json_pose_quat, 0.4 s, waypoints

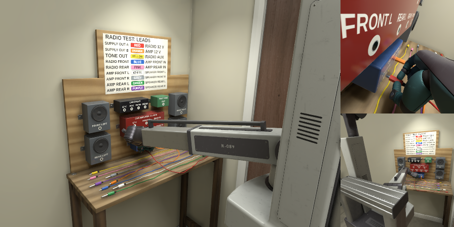R 815 151 905, 42 -7 -91, 21 -96 17, 0, tips 18 41 104, 19 59 102, 7 33 70, -8 29 64, -17 31 57. Base. Camera -273 644 1419, 83 -50 -24, -51 -86 2
{"arm": {"position": [0.815, 0.151, 0.905], "rotation": [0.064, 0.969, 0.121, 0.207], "gripper": 0.000, "thumb": [0.018, 0.041, 0.104], "index": [0.019, 0.059, 0.102], "middle": [0.007, 0.033, 0.070], "ring": [-0.008, 0.029, 0.064], "little": [-0.017, 0.031, 0.057]}, "base": [0.000, 0.000, 0.000]}

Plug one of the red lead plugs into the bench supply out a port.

{"arm": {"position": [0.818, 0.152, 0.905], "rotation": [0.063, 0.969, 0.121, 0.207], "thumb": [0.023, 0.067, 0.079], "index": [0.025, 0.036, 0.083], "middle": [0.007, 0.033, 0.069], "ring": [-0.008, 0.029, 0.063], "little": [-0.016, 0.031, 0.058]}}
